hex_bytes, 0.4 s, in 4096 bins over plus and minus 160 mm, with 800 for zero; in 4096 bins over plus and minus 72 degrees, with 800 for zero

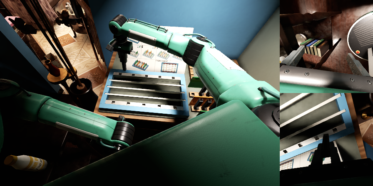R -96 537 601, 0 100 -1, -94 1 34, 17. L -157 623 123, -48 87 -3, 82 44 -36, 110. Base. Head -24 56. Camera 713, 0 83 56, 100 0 0

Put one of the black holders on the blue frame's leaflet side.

8059A69158017F86AEFFF7FB7FA805800800800000800800800800800
